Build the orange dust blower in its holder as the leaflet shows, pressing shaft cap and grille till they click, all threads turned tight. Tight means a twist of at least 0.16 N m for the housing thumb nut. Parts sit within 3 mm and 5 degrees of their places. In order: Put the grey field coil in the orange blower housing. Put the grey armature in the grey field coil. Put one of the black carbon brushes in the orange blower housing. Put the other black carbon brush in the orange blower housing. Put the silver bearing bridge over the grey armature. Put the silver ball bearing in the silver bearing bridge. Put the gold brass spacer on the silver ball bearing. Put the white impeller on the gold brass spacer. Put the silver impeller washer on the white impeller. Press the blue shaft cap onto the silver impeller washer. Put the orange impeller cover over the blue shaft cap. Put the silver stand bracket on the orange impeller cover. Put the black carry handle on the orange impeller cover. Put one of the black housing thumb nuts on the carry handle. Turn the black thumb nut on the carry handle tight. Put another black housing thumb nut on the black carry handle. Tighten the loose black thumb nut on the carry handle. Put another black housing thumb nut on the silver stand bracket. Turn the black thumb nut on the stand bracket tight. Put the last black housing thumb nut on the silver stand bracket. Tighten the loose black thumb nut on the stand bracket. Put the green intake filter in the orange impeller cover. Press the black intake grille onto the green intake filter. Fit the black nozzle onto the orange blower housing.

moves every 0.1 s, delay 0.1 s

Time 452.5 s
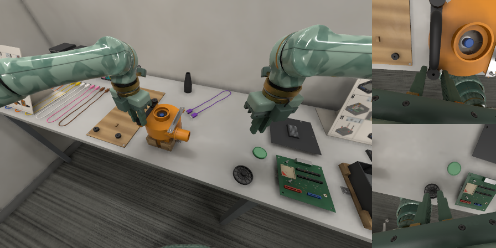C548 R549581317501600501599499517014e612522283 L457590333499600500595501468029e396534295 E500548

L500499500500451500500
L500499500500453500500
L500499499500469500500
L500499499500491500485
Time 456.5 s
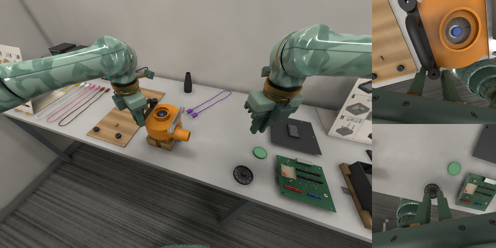C548 R549581317501600501599499517014e612522283 L457590333499600500577501436029e396537295 E500548

L500499500500450500500
L500499500500450500500
L500499500500451500500
L500499499500454500500
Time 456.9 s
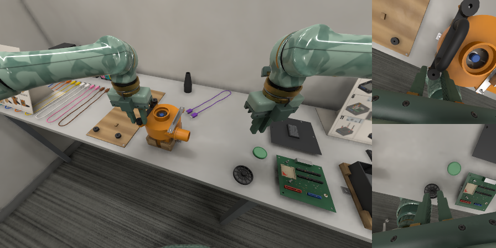C548 R549581317501600501599499517014e612522283 L457590333499600499600501506029e396531295 E500548

L500499499501470500500
L500499499500491500485
L499500499500518500500
L500500500500540500500
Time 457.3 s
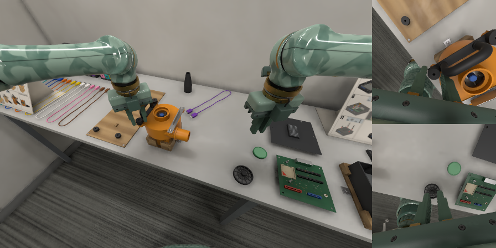C548 R549581317501600501599499517014e612522283 L457590333499600499593501536023e396529295 E500548

L500500500500549500500e498518501
L500500499500551500500
L500500499500551500500
L501500499500551499500
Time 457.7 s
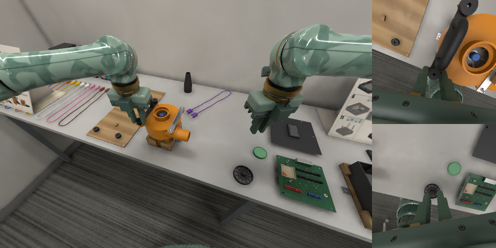C548 R549581317501600501599499517014e612522283 L457590333499600500594501466023e396536295 E500548

L501500499500550499500
L501500499499547499500
L501500499499531500500
L501500499500510500510
